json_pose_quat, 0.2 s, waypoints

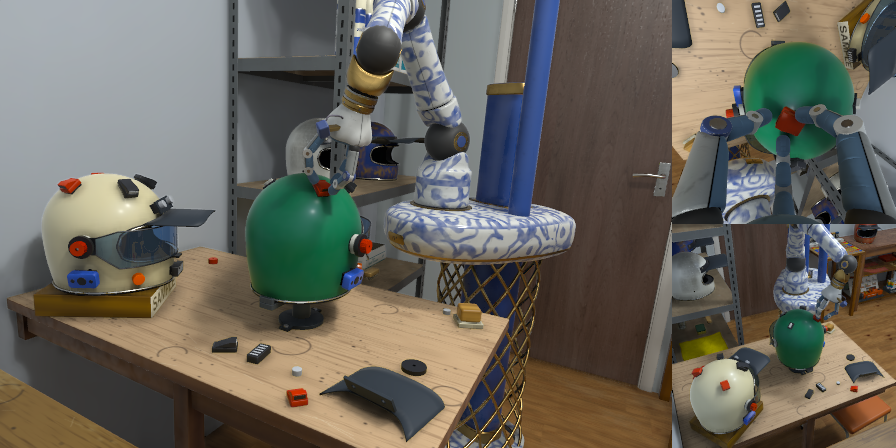R 480 143 321, 12 -38 -92, -1 -92 38, 33, tips 0 -24 146, 22 11 145, -22 11 146. Base. Camera 908 915 429, -49 -85 -21, -87 49 5
{"arm": {"position": [0.480, 0.143, 0.321], "rotation": [0.195, 0.979, 0.006, 0.061], "gripper": 0.033, "thumb": [0.000, -0.024, 0.146], "index": [0.022, 0.011, 0.145], "middle": [-0.022, 0.011, 0.146]}, "base": [0.000, 0.000, 0.000]}

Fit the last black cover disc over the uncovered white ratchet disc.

{"arm": {"position": [0.480, 0.145, 0.323], "rotation": [0.192, 0.979, 0.006, 0.064], "gripper": 0.040, "thumb": [0.000, -0.030, 0.146], "index": [0.026, 0.015, 0.146], "middle": [-0.025, 0.015, 0.147]}, "base": [0.000, 0.000, -0.001]}
